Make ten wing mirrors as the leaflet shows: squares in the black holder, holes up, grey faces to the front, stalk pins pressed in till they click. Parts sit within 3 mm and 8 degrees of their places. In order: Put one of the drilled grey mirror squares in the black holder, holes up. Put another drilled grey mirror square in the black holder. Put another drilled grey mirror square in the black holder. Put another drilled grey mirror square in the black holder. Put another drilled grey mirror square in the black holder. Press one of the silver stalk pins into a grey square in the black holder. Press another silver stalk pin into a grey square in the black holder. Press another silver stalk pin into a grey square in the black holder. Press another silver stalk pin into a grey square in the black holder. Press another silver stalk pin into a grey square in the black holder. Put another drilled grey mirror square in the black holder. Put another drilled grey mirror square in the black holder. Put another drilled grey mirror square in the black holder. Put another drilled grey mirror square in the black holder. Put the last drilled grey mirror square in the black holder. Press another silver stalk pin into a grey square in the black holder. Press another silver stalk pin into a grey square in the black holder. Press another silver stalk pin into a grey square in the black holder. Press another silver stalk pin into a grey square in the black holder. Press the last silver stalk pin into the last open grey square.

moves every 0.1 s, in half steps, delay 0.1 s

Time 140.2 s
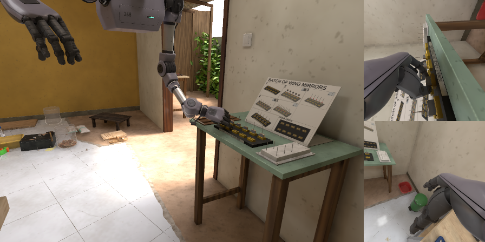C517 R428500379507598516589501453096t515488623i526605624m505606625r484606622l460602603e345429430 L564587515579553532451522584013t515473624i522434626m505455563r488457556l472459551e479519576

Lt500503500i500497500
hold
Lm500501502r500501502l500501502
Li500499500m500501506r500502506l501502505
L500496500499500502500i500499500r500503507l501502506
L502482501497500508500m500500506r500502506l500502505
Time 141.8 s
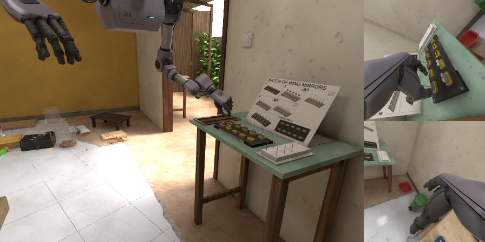C517 R428500379507598517589501453096t515488623i526605624m505606625r484606622l460602603e345429430 L564577535537592513443512582022t515479624i523428626m505456574r489460566l473462559e476512601

L501504574486500537500
L504504574486502537500
L503504571486502537500
L505504572486500537500
L504504574486500537500
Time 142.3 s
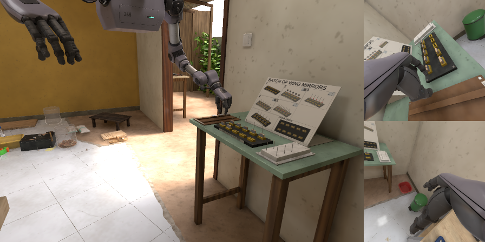C517 R428500379507598517589501454096t515488623i526605624m505606625r484606622l460602603e345429430 L563578552509600501442504581022t515479624i523428626m505456574r489460566l473462559e492499623

L502506570486500535500
L503504565486502535500
L501504554488500529500
L504504544493500522500
L500504536494500518500
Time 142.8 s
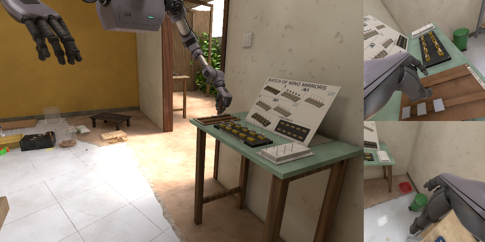C517 R428500379507598517589501454096t515488623i526605624m505606625r484606622l460602603e345429430 L562579569480597489442497582022t515479624i523428626m505456574r489460566l473462559e518475636

L502504534494500518500
L502506537494500521500
L502512537492502524500
L503516535488502529500
L503522525488500529500
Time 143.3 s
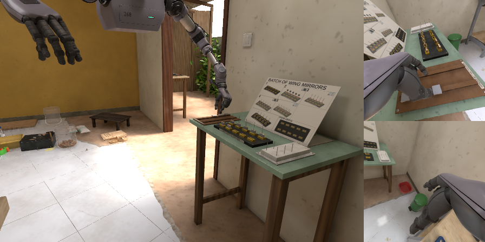C517 R428500379507598517589501454096t515488623i526605624m505606625r484606622l460602603e345429430 L562581577465592483444493582022t515479624i523428626m505456574r489460566l473462559e528469634

L502528514489500524500
L499522504493500515500
hold
hold
hold
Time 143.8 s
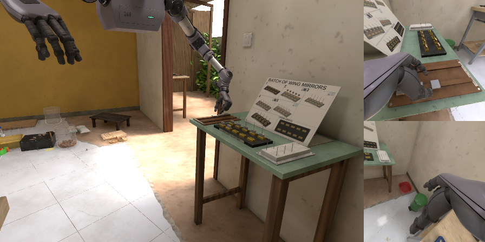C517 R428500379507598516589501454096t515488623i526605624m505606625r484606622l460602603e345429430 L562585580452585477445491583022t515479624i523428626m505456574r489460566l473462559e527480629

L491514495t500499500i500501500
L483528492500502500500t501497500i500502500
L480534490t501493499i500506499m500500499r500500499l500500499
L483528492t500498500i500503500m500500501r500500501l500500501
L492516497t500497500i500504500
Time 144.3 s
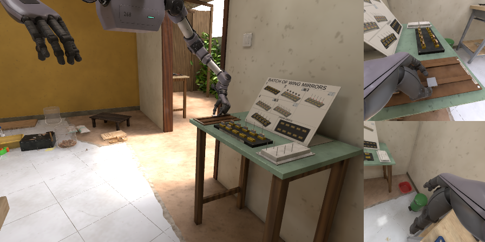C517 R428500379507598516589501453096t515488623i526605624m505606625r484606622l460602603e345429430 L558591578452585478446491583015t515475624i522433625m505456574r489460566l473462559e523486626

Lt500498501i500503501m500500501r500500501l500500501
Li500504500
Lt500497500i500505500
L498500499t500495500i500506500
Lt500497499i500503499r500500499l500500499
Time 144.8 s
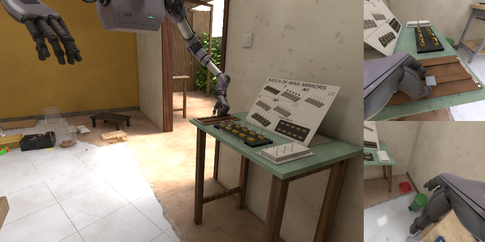C517 R428500379507598516589501454096t515488623i526605624m505606625r484606622l460602603e345429430 L558592578452585478446491583012t515473625i522436626m505456575r489460567l473462560e523486626

L500496500501500498500t501493498i500507497m500500498r500500498l500500498
L500480500505500491500t501489497i499510496m500500497r500500497l500500497
L500462500508500483500t501488497i499511496m500500497r500500497
L497452490511500476500m500500497r500500497l500500498
L496454479512500471500m500500497r500500497l500500498
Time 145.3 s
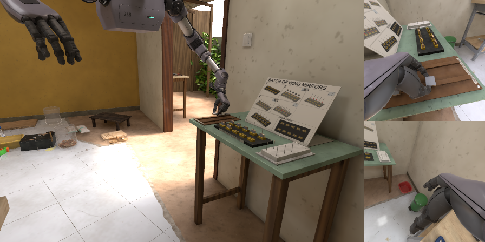C517 R428500379507598517589501454096t515488623i526605624m505606625r484606622l460602603e345429430 L558587578459589482445492583010t514472624i522438625m505456572r489460563l473462557e524480630

L494466468511500473500t503489497m500500497r500500497l500500498
L497478462507500478500m500500497r500500497l500500498
L498490460505498481500
L499494462506498482500m500500497r500499497l500499498
L500496454509498479500
